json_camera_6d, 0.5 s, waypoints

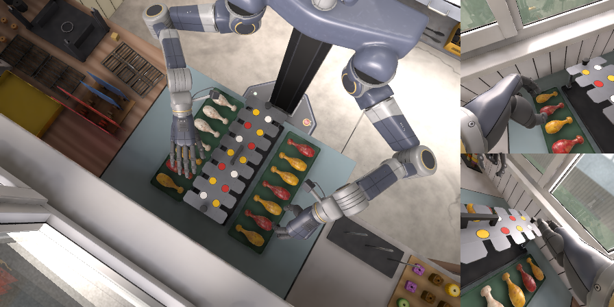R -126 -16 965, 2 49 87, 3 87 -49, 30, tips 55 104 74, 27 143 97, 4 153 102, -18 145 98, -40 122 85. L 160 198 892, -34 -1 94, 53 -83 18, 45, tips 15 -17 124, 24 -77 125, 6 -76 125, -10 -41 66, -22 -40 59. Base. Camera 1135, 0 -22 -98
{"right": {"position": [-0.126, -0.016, 0.965], "rotation": [0.999, -0.037, -0.005, 0.030, 0.871, -0.490], "gripper": 0.030, "thumb": [0.055, 0.104, 0.074], "index": [0.027, 0.143, 0.097], "middle": [0.004, 0.153, 0.102], "ring": [-0.018, 0.145, 0.098], "little": [-0.040, 0.122, 0.085]}, "left": {"position": [0.160, 0.198, 0.892], "rotation": [-0.779, -0.557, -0.289, 0.527, -0.830, 0.180], "gripper": 0.045, "thumb": [0.015, -0.017, 0.124], "index": [0.024, -0.077, 0.125], "middle": [0.006, -0.076, 0.125], "ring": [-0.010, -0.041, 0.066], "little": [-0.022, -0.040, 0.059]}, "base": [0.000, 0.000, 0.000]}

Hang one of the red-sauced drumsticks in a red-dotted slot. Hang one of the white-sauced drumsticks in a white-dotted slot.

{"right": {"position": [-0.129, -0.036, 0.964], "rotation": [1.000, 0.029, -0.010, -0.030, 0.888, -0.459], "gripper": 0.029, "thumb": [0.056, 0.104, 0.074], "index": [0.027, 0.143, 0.097], "middle": [0.004, 0.153, 0.102], "ring": [-0.018, 0.145, 0.098], "little": [-0.040, 0.123, 0.085]}, "left": {"position": [0.160, 0.198, 0.892], "rotation": [-0.779, -0.557, -0.289, 0.527, -0.830, 0.181], "gripper": 0.045, "thumb": [0.015, -0.016, 0.124], "index": [0.024, -0.077, 0.125], "middle": [0.006, -0.076, 0.125], "ring": [-0.010, -0.041, 0.066], "little": [-0.021, -0.040, 0.059]}, "base": [0.000, 0.000, 0.000]}
